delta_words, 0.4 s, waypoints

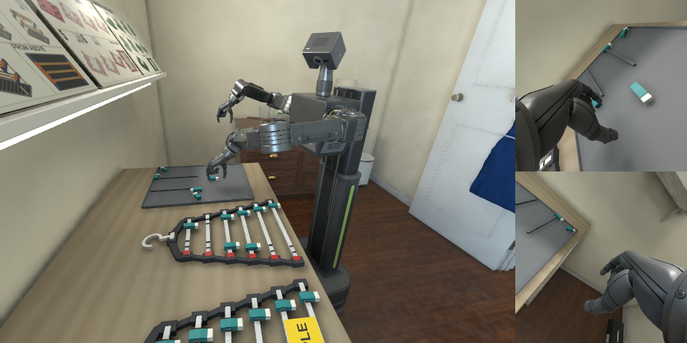R -171 300 1292, 0 100 0, -100 0 -9, 36, tips 13 6 105, 12 72 106, 5 36 62, -8 34 56, -18 33 50. L -166 462 927, -3 100 -1, 99 3 13, 37, tips 13 -5 105, 12 -73 105, 5 -36 62, -8 -33 55, -18 -33 50. Base. Camera 523, 2 42 91, 100 -4 0

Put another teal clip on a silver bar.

R right 1 open 1t500500500i500500500m500500500r500500500l499500499 L left 28 down 13 away 68 cw 1 tipright 1 close 1t500500500i500500500m500500500r500500499l499500499 B500499500
